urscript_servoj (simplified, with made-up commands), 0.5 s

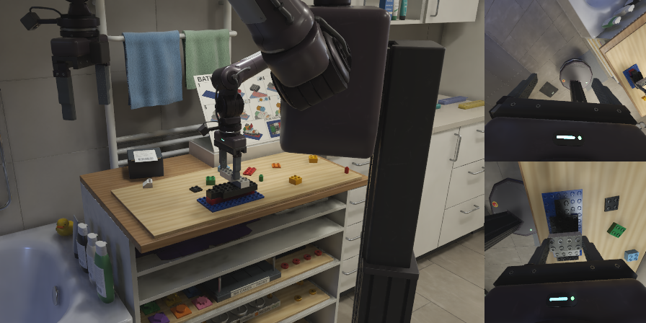R joints 80 78 -105 123 -70 -15 86, 330 -316 106, 0 0 -100, 72 -69 0, 62. L joints 150 32 -135 103 -75 45 147, 470 208 424, 0 0 -100, 0 -100 0, 110. Torso joints 847. Base. Camera 29 937 618, 19 -92 -35, -98 -21 1
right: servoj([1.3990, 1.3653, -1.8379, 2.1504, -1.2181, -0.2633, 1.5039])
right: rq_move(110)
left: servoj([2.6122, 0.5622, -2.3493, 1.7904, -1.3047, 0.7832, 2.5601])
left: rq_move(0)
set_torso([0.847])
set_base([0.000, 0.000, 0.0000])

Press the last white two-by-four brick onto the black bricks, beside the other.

right: servoj([1.3439, 1.3555, -1.8635, 2.1110, -1.1433, -0.2988, 1.4583])
right: rq_move(133)
set_base([0.000, 0.000, 0.0003])
